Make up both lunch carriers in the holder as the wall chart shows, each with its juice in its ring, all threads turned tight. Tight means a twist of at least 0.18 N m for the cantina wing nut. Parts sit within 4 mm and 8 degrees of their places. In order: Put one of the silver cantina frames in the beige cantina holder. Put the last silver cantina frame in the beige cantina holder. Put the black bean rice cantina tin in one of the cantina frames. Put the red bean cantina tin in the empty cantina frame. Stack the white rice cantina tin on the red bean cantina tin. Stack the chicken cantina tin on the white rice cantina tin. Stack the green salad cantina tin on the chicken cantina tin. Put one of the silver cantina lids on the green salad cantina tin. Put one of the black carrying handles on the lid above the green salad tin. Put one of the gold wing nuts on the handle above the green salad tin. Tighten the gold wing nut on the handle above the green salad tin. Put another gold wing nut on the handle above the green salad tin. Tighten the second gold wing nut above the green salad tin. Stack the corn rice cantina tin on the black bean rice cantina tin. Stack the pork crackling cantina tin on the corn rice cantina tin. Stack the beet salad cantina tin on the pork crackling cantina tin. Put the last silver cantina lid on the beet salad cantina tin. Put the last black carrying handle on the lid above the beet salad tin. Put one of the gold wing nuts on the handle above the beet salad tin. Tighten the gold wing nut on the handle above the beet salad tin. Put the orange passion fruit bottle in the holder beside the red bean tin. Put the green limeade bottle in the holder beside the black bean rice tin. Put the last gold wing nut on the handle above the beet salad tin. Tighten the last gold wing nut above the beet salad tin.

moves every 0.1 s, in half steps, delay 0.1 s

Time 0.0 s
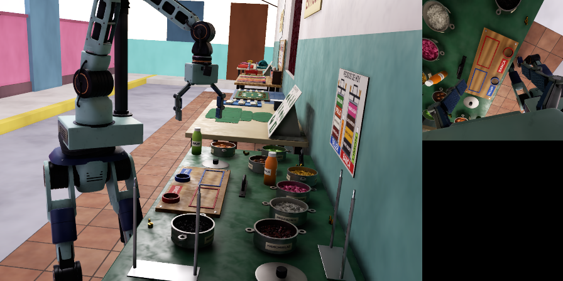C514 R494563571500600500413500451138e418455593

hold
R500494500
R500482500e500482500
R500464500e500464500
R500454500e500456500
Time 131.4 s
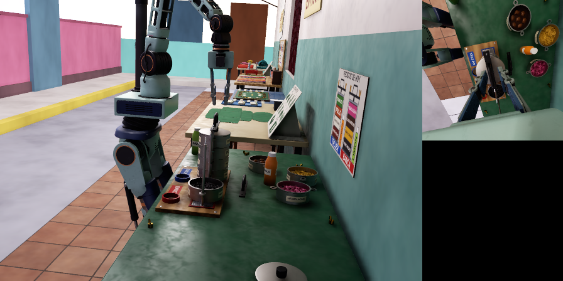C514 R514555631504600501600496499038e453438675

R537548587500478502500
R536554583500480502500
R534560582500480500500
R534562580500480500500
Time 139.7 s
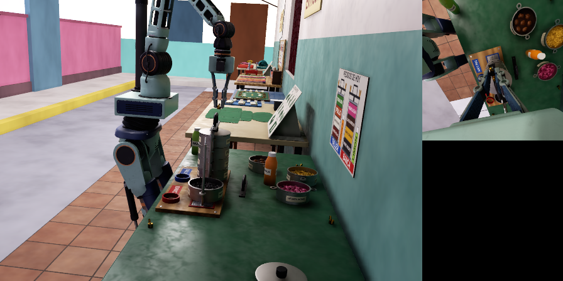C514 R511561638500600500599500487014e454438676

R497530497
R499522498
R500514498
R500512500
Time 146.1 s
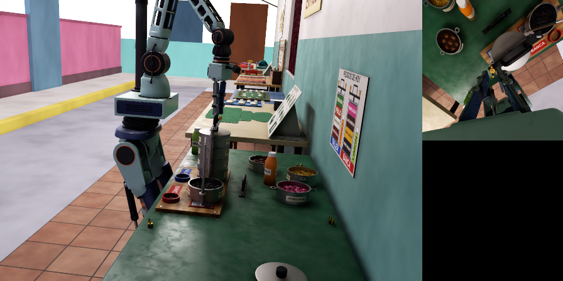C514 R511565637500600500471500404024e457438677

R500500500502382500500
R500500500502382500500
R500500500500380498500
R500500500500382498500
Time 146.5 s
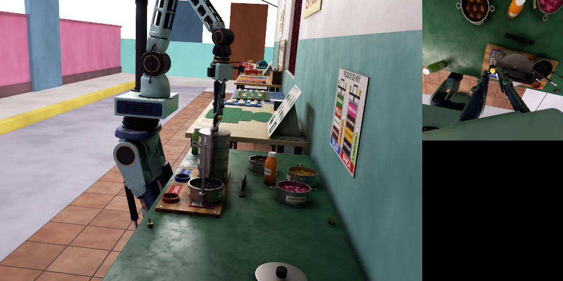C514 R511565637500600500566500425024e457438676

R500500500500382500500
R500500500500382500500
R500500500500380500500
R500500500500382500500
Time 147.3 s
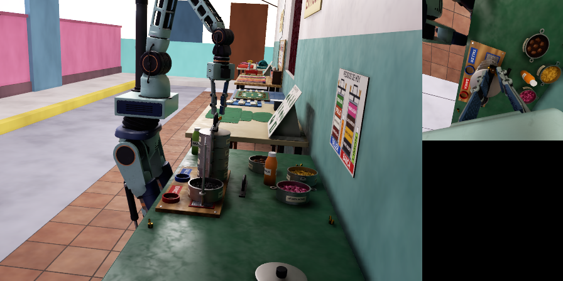C514 R511565637500600500588500548024e457438675

R500500500502490500500
R500500500500490500500
R500500500500490498500
R500500500500490498500
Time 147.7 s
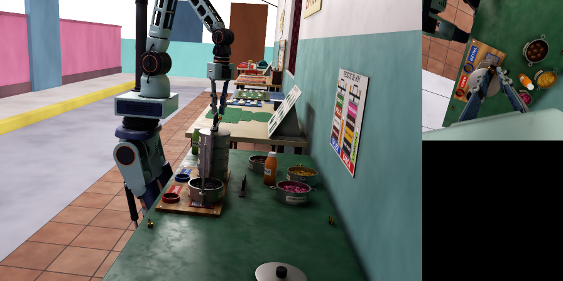C514 R511565637500600500584500555024e457438675

R500500500500490500500
R500500500500490500500
R500500500500490500500
R500500500500490500500
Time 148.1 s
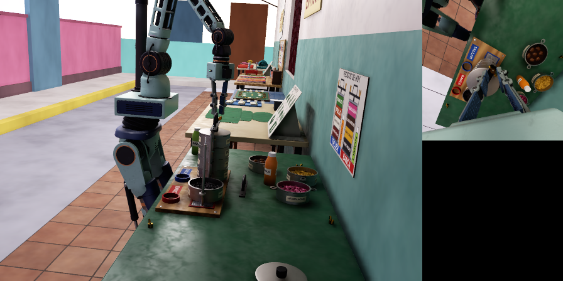C514 R511565637500600500579500561024e457438675

R500500500500490500500
R500500500500490500500
R500500500500488500500
R500500500500488500500
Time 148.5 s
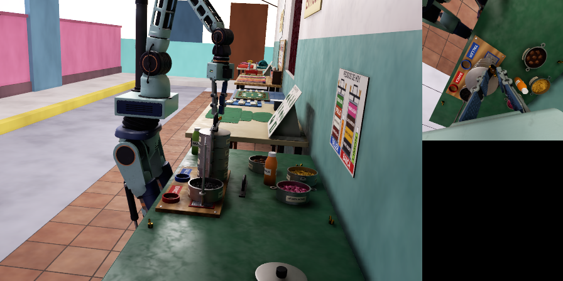C514 R511565637500600500574500567024e457438675

R500502500500490500500
R500502500500490500500
R500500500500490500500
R500500500500490500500e493500488
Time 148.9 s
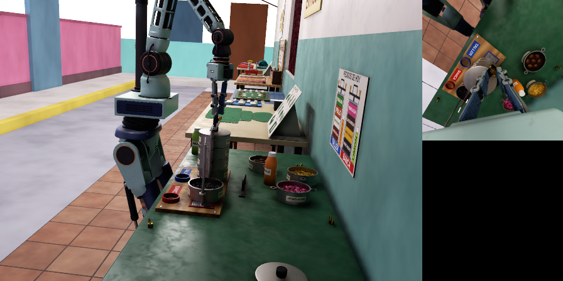C514 R511565637500600500568500573024e457438675

R500500500500490500500e489500479
R500500500500490500500e485500478
R500506500500490500500e491502479
R500526500e504504474
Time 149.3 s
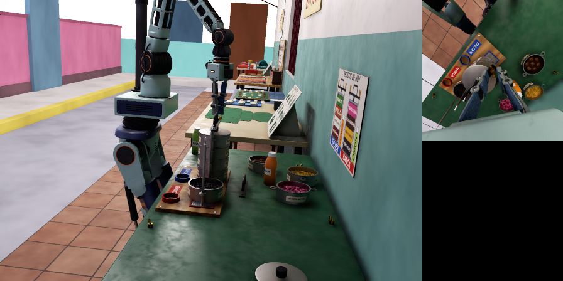C514 R511566637500600500562500578024e454438671

R501534502
R501522502
R500506500500518498476
R499498498500564500500
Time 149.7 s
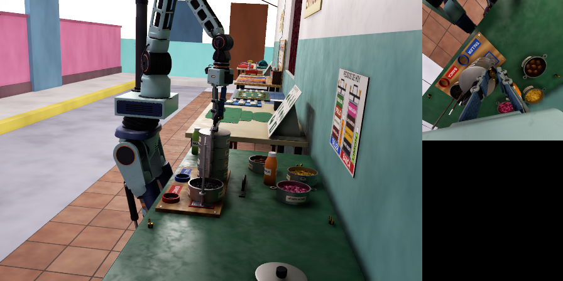C514 R511571637500600500565500576024e456439667

R500498500500604500500
R502500500500616500500
R500500500498618501500
R500500500500620502500
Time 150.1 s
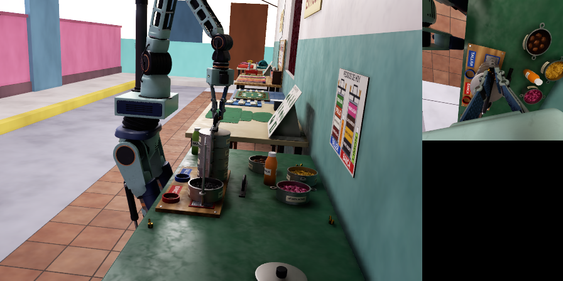C514 R511571637500600500600500504013e457439668

R500500500500620502500
R500500500500618502500
R498500500500618502500
R498500500500620502500
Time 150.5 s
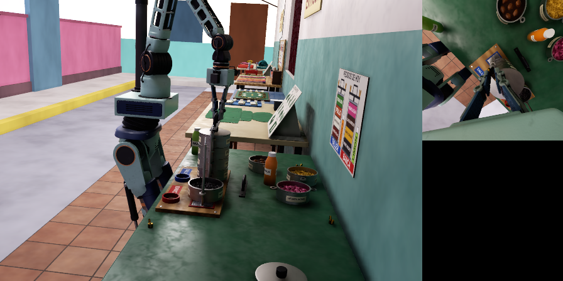C514 R511571637500600500565500424013e458439670

R498500500500620502500
R498500500500618502500
R498500500500618502500
R498500500500618502500
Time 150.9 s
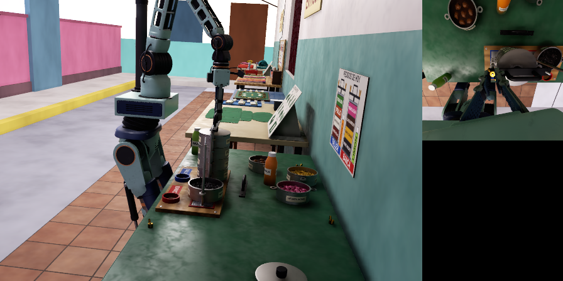C514 R511571637501600500481500402013e458439671

R498500500500620502500
R498500501500618502500
R498500501500618502500
R498500501501618502500
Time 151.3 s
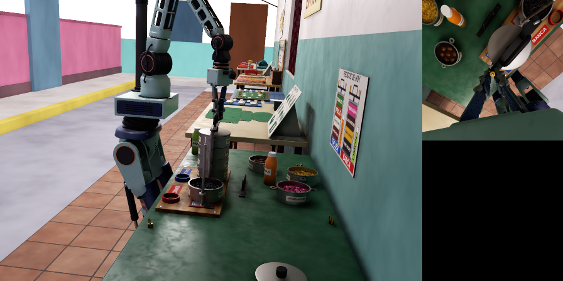C514 R511571637500600500417500444013e459439672

R500500502502618500500
R500500502500620502500
R500500502500618502500
R500500502500618500500
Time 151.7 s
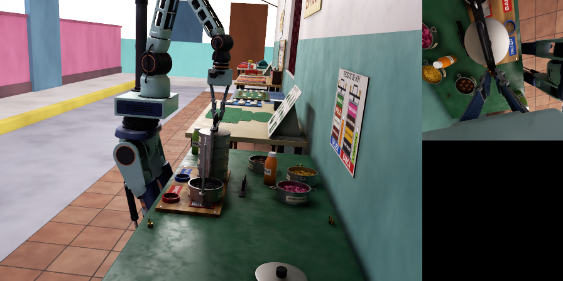C514 R511571637500600500408500540013e460439673

R500500502500620500500
R500500500500620502500
R500500500500618502500
R500500500500618502500e499500498
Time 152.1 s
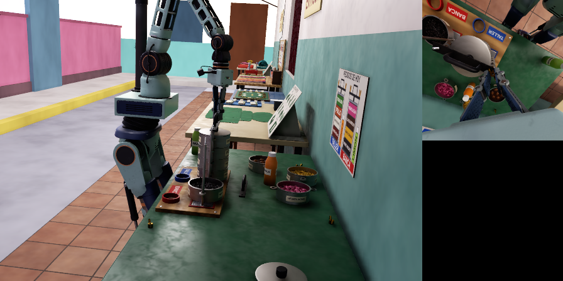C514 R511571637500600500464500593013e461439674

R500500500500604500500
R500500500500566500500
R500500500500534502500
R500500500500520500500
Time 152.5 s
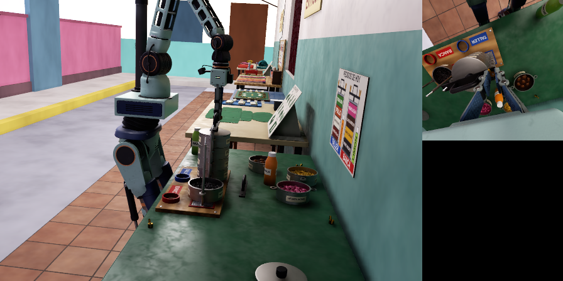C514 R511571637500600501526499597013e460439673

R500500500500518500500
R500500500500520500500
R500500500500520500500
R500500500500520500500
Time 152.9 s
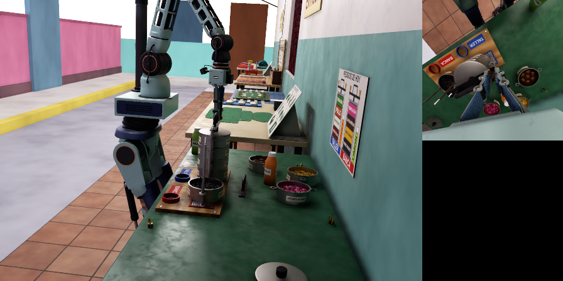C514 R511571637500600501542499591013e460439673

R500500500500520500500e508500508
R500500500500520502500e516500520
R500500498500518502500e520502527
R500500498500518500500e521504532
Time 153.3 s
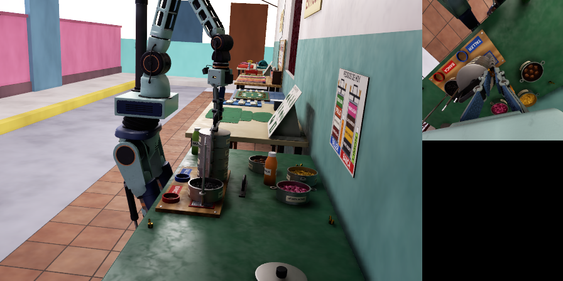C514 R511571637500600501554499584013e463439677

R500498498498518500500e520502529
hold
hold
hold
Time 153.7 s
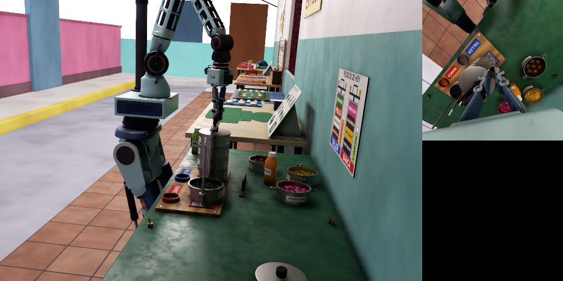C514 R511571638500600501561499579013e466440681

R500498498498500500511
hold
hold
hold
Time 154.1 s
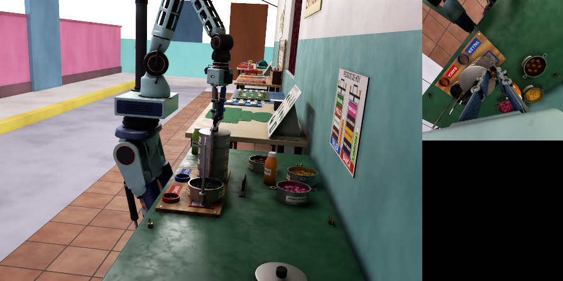C514 R511570637501600500561500579024e465439681

R500496500500486502500
R500478500502440500500
R500466500502400500500
R498476500500384500500
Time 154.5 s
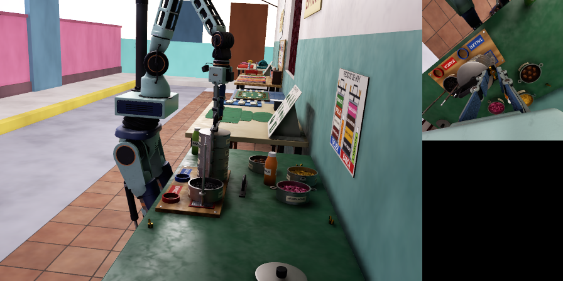C514 R511566637500600500524500597024e461438680

R500494502500382500500
R501502502500380500500
R500502500502380500500
R498500500502382500500
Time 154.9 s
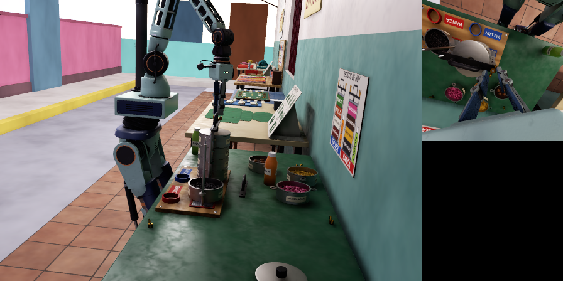C514 R511566637500600500439500579024e459438678

R500500500500382500500
R500500500500382498500
R500500500502380500500
R500500500502380500500
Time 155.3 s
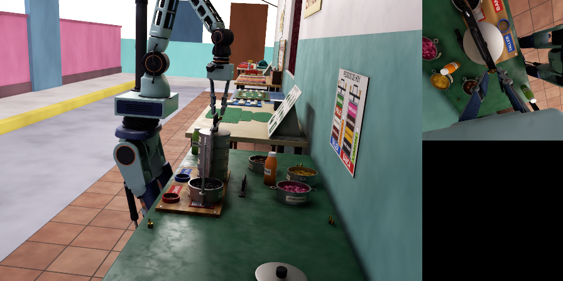C514 R511565637500600500400500502024e459438678

R500500500500380500500
R500500500500380500500
R500500500500382500500
R500500500502382500500
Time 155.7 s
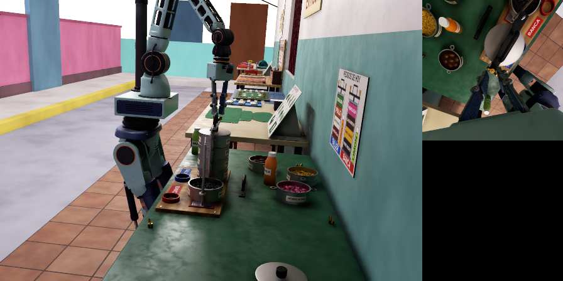C514 R511566637500600500436500423024e458438677

R500500500502382500500
R500500500500380498500
R500500500500382498500
R500500500500382500500
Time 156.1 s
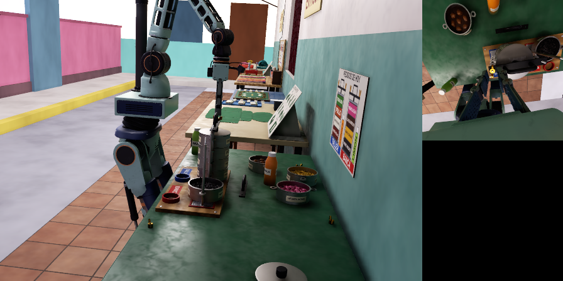C514 R511565637500600500520500402024e457438676

R500500500500382500500
R500500500500380500500
R500500500500382500500
R500500500500382500500
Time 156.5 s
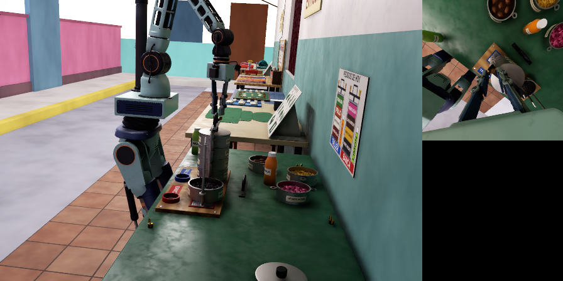C514 R511565637500600500589500454024e457438676

R500500500502380500500
R500500500502382500500
R500500500500396498500
R500500500500434498500
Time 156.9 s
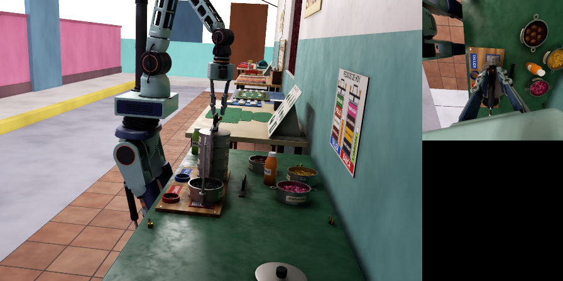C514 R511566637500600500590500543024e457438675

R500500500500472500500
R500500500500488500500
R500500500500490500500
R500500500500490500500
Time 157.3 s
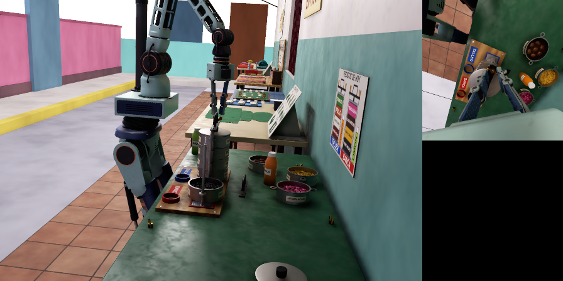C514 R511565637500600500585500552024e457438675

R500500500500490500500
R500500500500490500500
R500500500500490500500
R500500500500490500500
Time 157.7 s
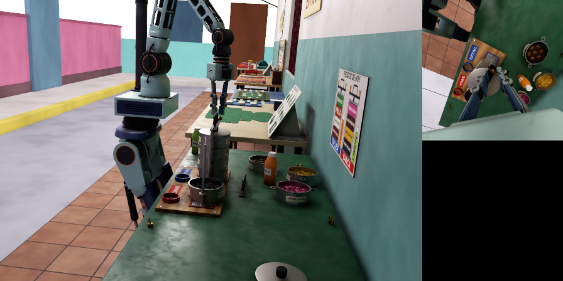C514 R511566637500600500581500559024e457438675

R500500500500490500500
R500500500500488500500
R500500500500488500500
R500500500500490500500
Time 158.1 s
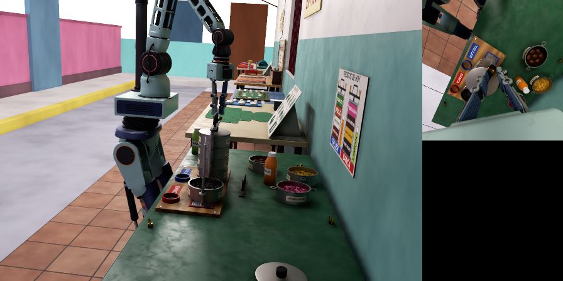C514 R511566637500600500575500566024e457438675

R500500500500490500500
R500500500500490500500
R500500500500490500500
R500500500500488500500
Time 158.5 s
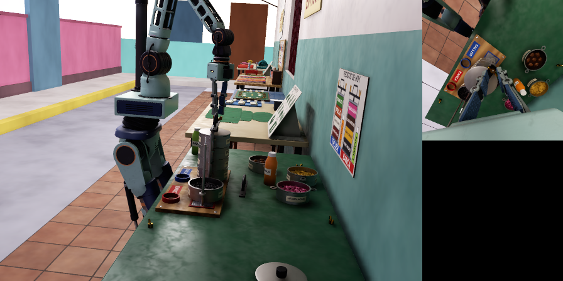C514 R511566637500600500571500571024e457438675

R500500500500488500500
R500502500500490500500e491502487
R500502502500490500500e487502478
R498500500500490500500e485500478
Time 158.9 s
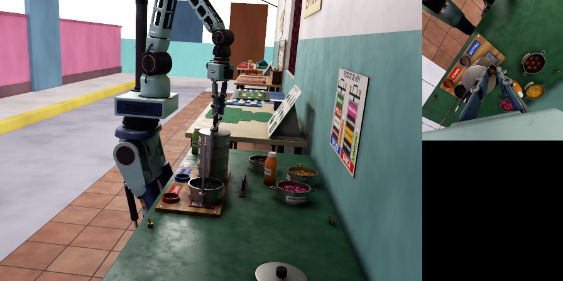C514 R511566637500600500564500576024e455438673

R500506500500490498500e491500477
R502526500
R501534502
R502520500
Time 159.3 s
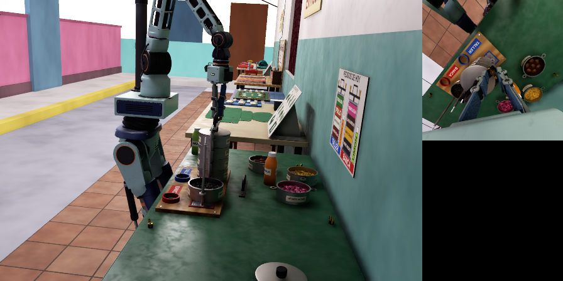C514 R511570637500600500561500579024e456439667

R500504500500522500476
R498500500500570500500
R500500500500606500500
R500500500500618502500
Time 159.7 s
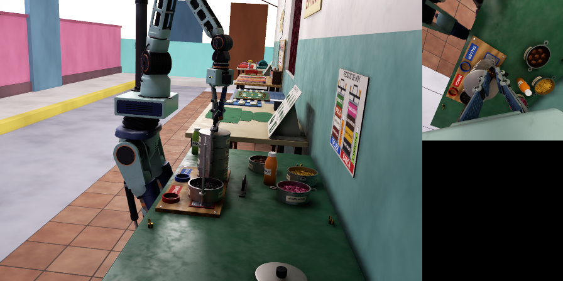C514 R511571637500600500590500544014e457439668

R500498500500620502500
R500498500500618502500
R500498500500618500500
R500498500500618502500
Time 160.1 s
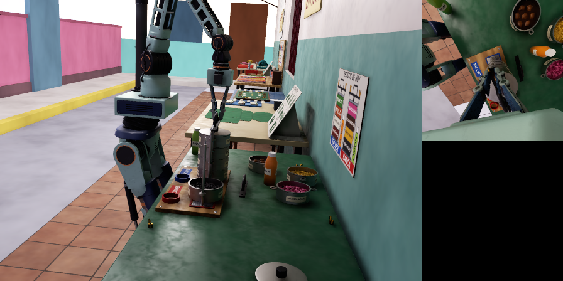C514 R511571637500600500585500448013e458439669

R500498500500618502500
R500498500500620502500
R498498500500618502500
R498498500500618502500
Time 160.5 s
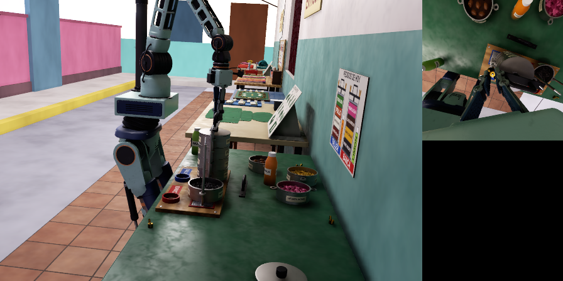C514 R511571637500600500524500403013e459439670

R498498500500620502500
R498498500500618502500
R500498500500620502500
R500498500500618502500
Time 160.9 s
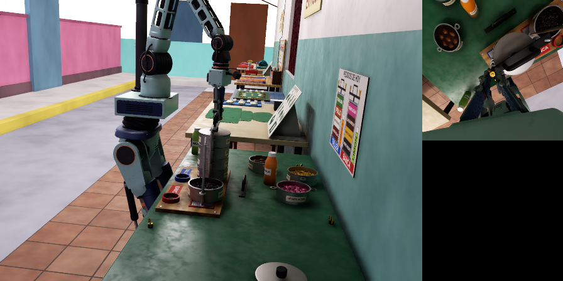C514 R511571637500600500439500421013e459439671

R498498500500618502500
R498498501500618502500
R500498502500620502500
R500498500500620502500
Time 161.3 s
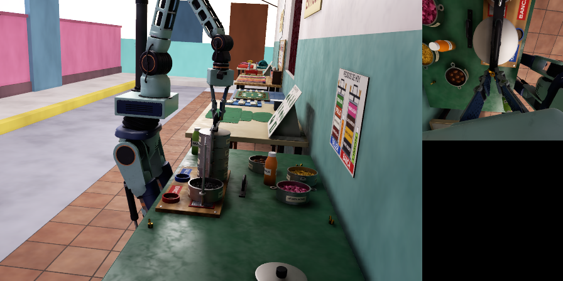C514 R511571637500600500400500499013e460439672

R500498500500618502500
R500498500500618500500e496500501
R500498500498620501500
R500498500498620501500
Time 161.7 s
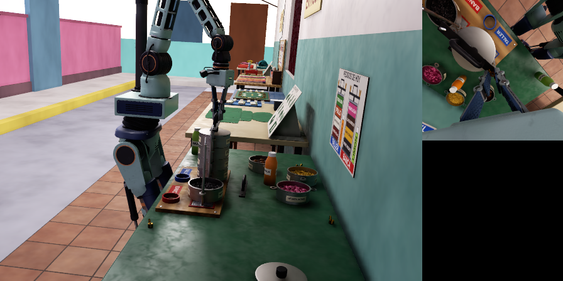C514 R511571637500600500437500578013e460439672

R500498500500618502500
R500498500500620500500
R500498500500600500500
R500498500500562500500
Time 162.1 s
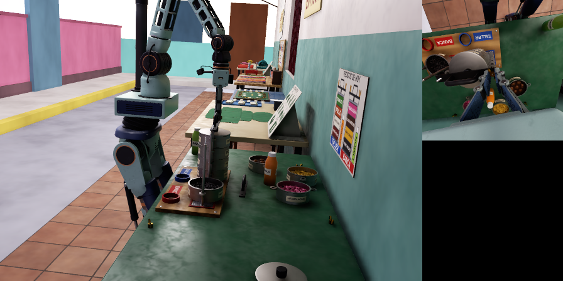C514 R511571637500600501516499599013e461439673

R500498500500530500500
R500498500500522500500
R500498500500520500500
R500498500500518500500
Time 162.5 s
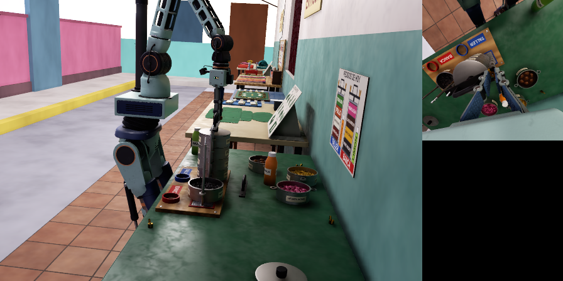C514 R511571637500600501535499594013e461439674

R500498500500518502500
R500498500500520502500
R500498500498520500500
R498498500500520500500e508500516
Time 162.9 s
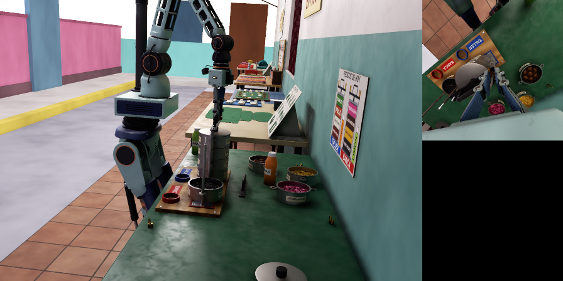C514 R511571637500600500549500587013e461439674

R498498500500520500500e520502529
R500498500498520501500e523504534
R500498498498516501500e518504529
hold
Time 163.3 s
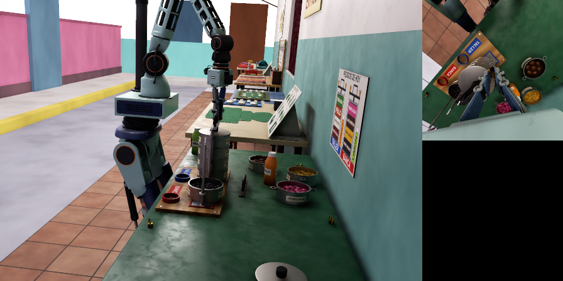C514 R511571638500600501561500579013e465440680

hold
hold
R500496498500500500511
hold
hold
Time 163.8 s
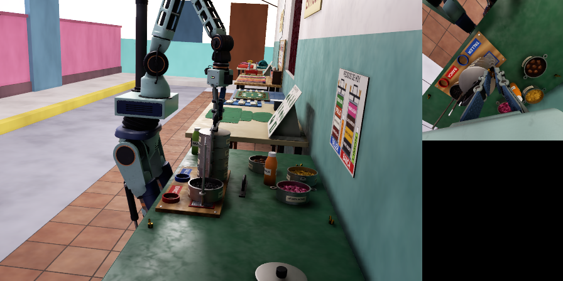C514 R511571637500600501561499579018e465440680

hold
R500494502500482500500
R500476500500436500500
R500468500500398500500
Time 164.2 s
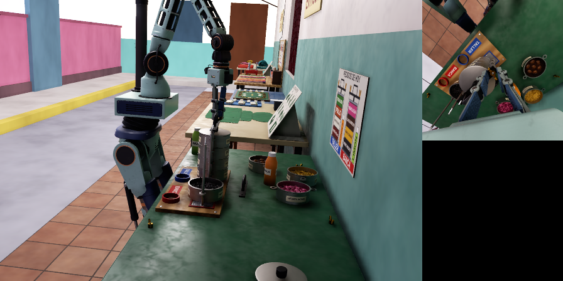C514 R511569637500600501551500586024e463439680

R498480500500384500500
R500494500500380500500
R500500500500382500500
R500502500502382500500
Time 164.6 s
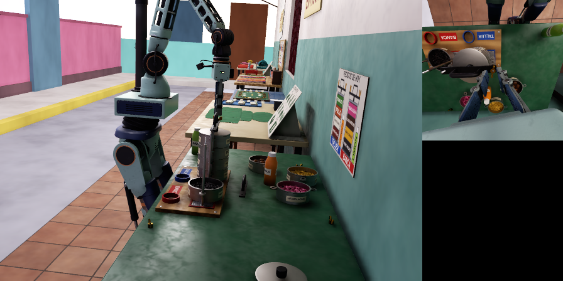C514 R511566637500600500457500590024e459438679

R500500500502382500500
R500500500500382500500
R500500500500380498500
R500500500502380500500
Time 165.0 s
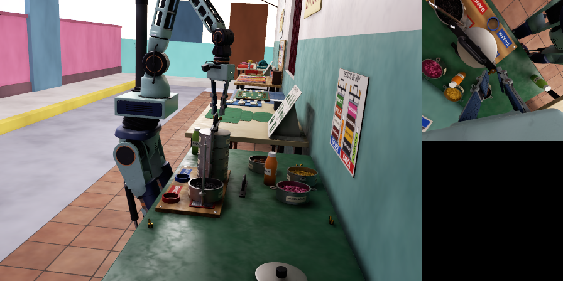C514 R511566637500600500406500534024e458438678

R500500500502380500500
R500500500500380500500
R500500500500380500500
R500500500500382500500
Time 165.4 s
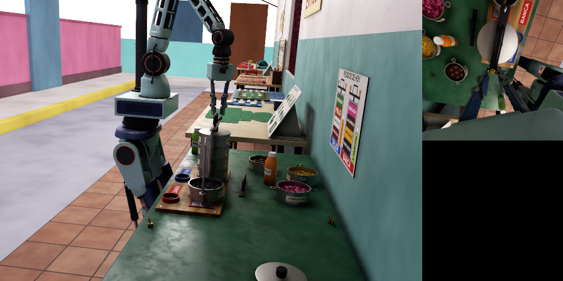C514 R511566637500600500415500447024e458438677

R500500500502382500500
R500500500502382500500
R500500500500382498500
R500500500500380498500
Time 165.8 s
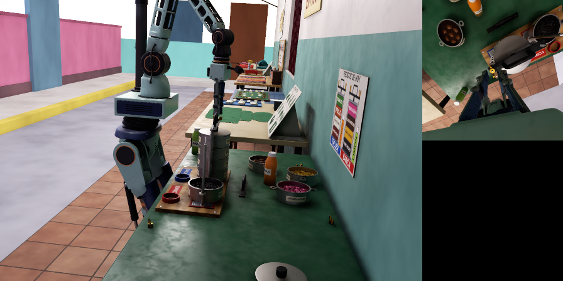C514 R511566637500600500489500401024e458438676

R500500500500380500500
R500500500500382500500
R500500500500382500500
R500500500500382500500
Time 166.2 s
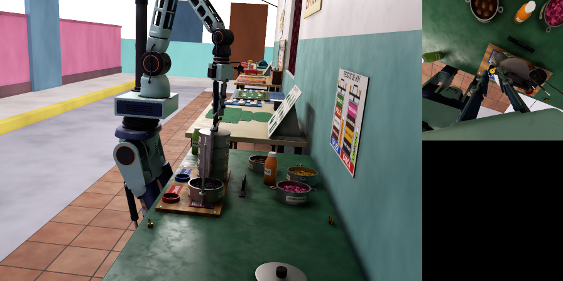C514 R511566637500600500571500429024e457438676

R500500500500382500500
R500500500502380500500
R500500502502382500500
R500500500500400498500
